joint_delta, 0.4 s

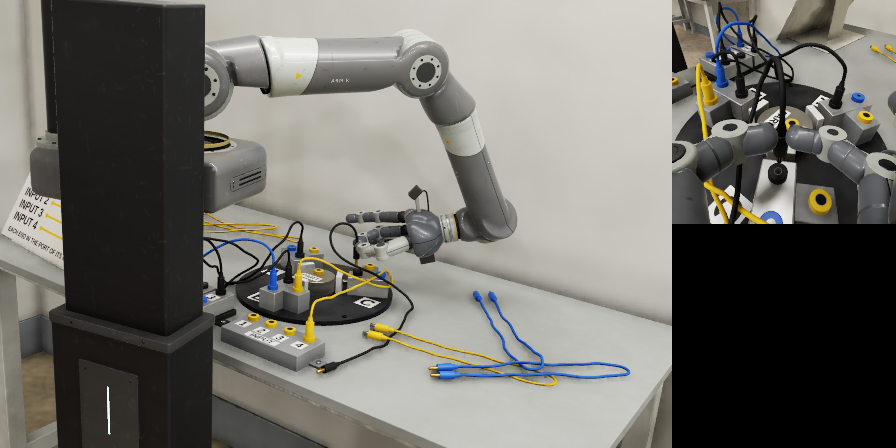R joints 48 79 10 71 -26 124 -115, 422 -163 112, -38 89 -26, 92 39 1, 6, tips 0 -17 158, 30 97 176, 0 12 161, -30 104 173. Torso joints 881. Base. Camera -1023 -729 636, 88 38 -30, 41 -91 6

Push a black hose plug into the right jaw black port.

R499505496489501494504494t500509494i500496501m500486492r500503498 B500500500
